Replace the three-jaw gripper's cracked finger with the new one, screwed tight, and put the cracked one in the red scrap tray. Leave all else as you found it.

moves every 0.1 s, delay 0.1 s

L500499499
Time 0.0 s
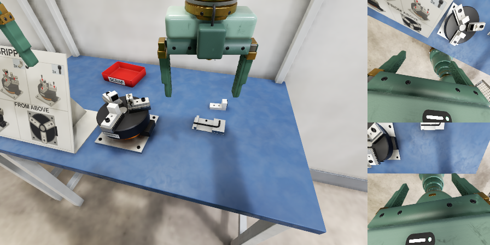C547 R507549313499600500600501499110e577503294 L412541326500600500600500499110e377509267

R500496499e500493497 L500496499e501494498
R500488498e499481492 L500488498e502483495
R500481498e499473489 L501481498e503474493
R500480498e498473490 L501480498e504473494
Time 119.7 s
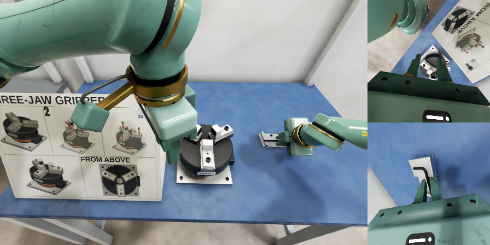C547 R586625341503586551499551414011e627541267 L491566293500600500452500588039e423529306

R499494496
R500487492500500500540
R500475487500500500540
R499464483500500500540
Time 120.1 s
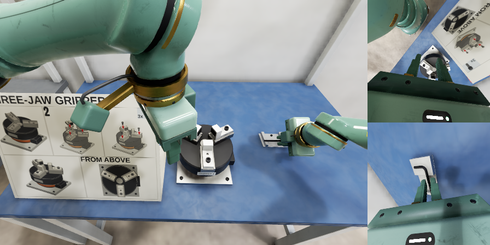C547 R586622339503586551499551414020e628540264 L491566293500600500452500588039e423529306

R499455481
R499450480499500500500
R499452480
R499459483
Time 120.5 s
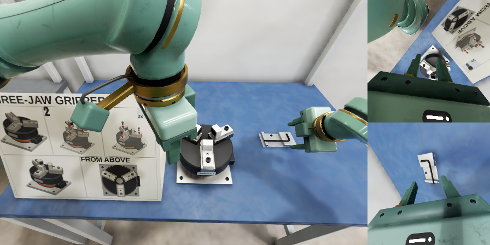C547 R586604331503586551499551414060e633535253 L491566293500600500452500588039e423529306

R499471488
R499482493
R499491497
hold
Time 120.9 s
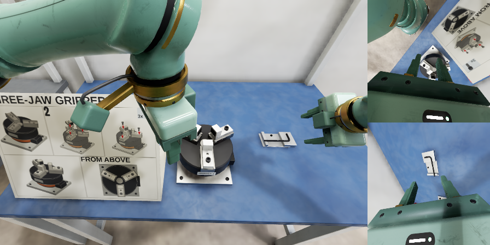C547 R585590326503586550498551414060e635534247 L491566293500600500452500588039e423529306

hold
hold
hold
hold
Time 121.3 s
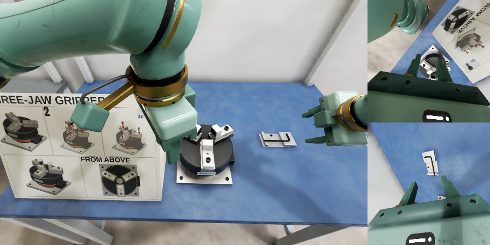C547 R585589325503586550498550414060e635534247 L491566293500600500452500588039e423529306

hold
hold
hold
hold
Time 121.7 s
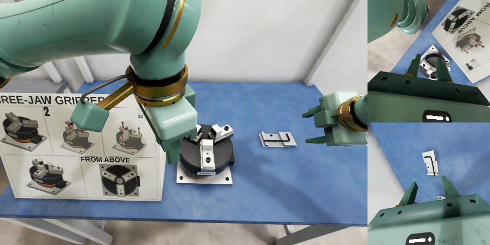C547 R585589325503586550498550414060e635534247 L491566293500600500452500588039e423529306

done
